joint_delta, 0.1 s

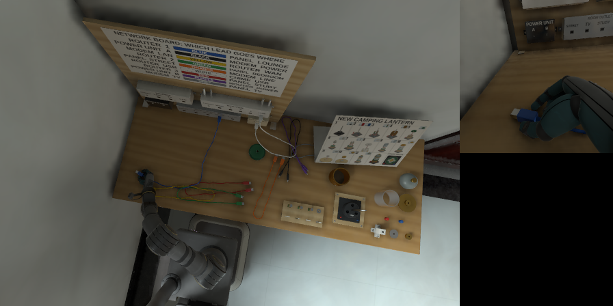R joints -57 44 3 112 48 -41 40, 394 425 12, 26 72 -64, 94 -33 0, 13, tips 13 21 104, 13 58 105, 5 37 62. Torso joints 506. Base. Camera 321 -19 1356, 19 2 -98, 18 -98 1

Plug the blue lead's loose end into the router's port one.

R499490500503508505492499t500499500i500500500m500500500 B500500500
